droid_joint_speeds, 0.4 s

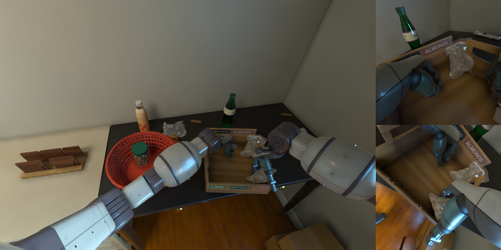R joints 62 47 -70 99 58 -81 27, 584 -232 828, -49 -24 -84, 79 29 -55, 119, tips 21 -14 152, 30 130 153, 7 129 155. L joints 42 13 -44 82 24 -54 43, 728 -87 776, -5 -37 -93, -99 11 0, 0, tips 23 -53 153, 29 -66 154, 7 -56 149. Torso joints 545. Base. Head 12 44. Camera 135 19 1529, 71 15 -69, 21 -98 0

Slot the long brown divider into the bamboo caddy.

[0.04, -0.03, -0.04, -0.06, 0.02, 0.02, -0.01, 0.10, 0.000, 0.000, 0.000, 0.000, 0.000, 0.000, -0.003, 0.005, -0.001, 0.00, 0.00, 0.00, -0.01, 0.00, 0.00, 0.00, 1.00, 0.000, 0.000, 0.000, 0.000, 0.000, 0.000, 0.000, 0.000, 0.000, 0.001, 0.000, 0.000, 0.000, 0.00, 0.00]
